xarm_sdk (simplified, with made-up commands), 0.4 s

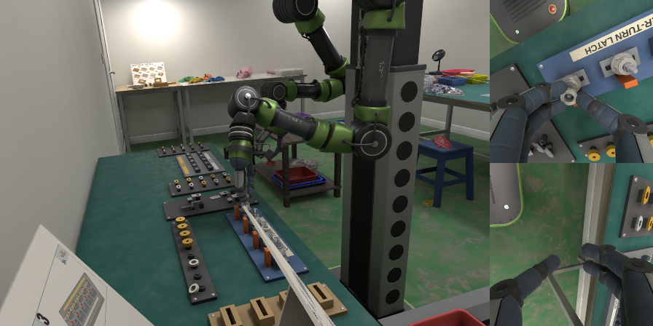R 224 -198 45, 47 7 -88, 87 12 48, 26, tips 0 -22 145, 12 21 147, -12 21 147. L 433 165 70, -4 -6 -100, 53 85 -7, 8, tips 0 13 145, 12 -13 146, -12 -12 147. Base. Camera 707 1006 450, -30 -90 -31, -94 33 -6
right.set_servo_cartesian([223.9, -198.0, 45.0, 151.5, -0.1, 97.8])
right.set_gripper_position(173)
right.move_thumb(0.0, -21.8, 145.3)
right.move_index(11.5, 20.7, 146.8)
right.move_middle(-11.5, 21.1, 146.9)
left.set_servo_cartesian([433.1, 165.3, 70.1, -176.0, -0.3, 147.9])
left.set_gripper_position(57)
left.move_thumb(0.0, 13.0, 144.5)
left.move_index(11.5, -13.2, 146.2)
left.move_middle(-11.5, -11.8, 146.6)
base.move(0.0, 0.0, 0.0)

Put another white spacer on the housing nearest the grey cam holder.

right.set_servo_cartesian([223.8, -198.1, 45.1, 151.5, 0.0, 97.8])
right.set_gripper_position(172)
right.move_index(11.5, 20.4, 146.7)
right.move_middle(-11.5, 20.8, 146.9)
left.set_servo_cartesian([433.1, 165.0, 58.4, -175.9, -0.3, 147.9])
left.set_gripper_position(0)
left.move_thumb(0.0, 4.8, 141.2)
left.move_index(11.5, -6.1, 143.5)
left.move_middle(-11.5, -3.2, 143.5)
